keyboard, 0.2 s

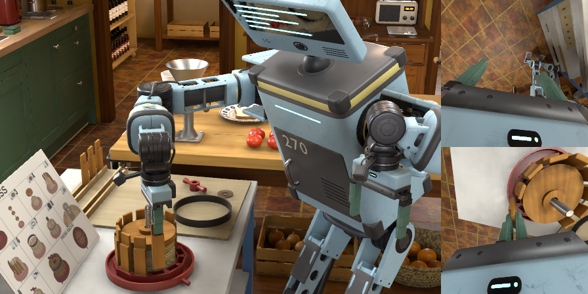R -155 777 1451, 0 100 0, -34 0 94, 7. L 312 634 1209, 0 100 0, -59 0 81, 110. Base. Camera 944, 0 37 93, 100 0 0

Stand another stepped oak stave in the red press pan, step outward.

R> a1 f2 x7
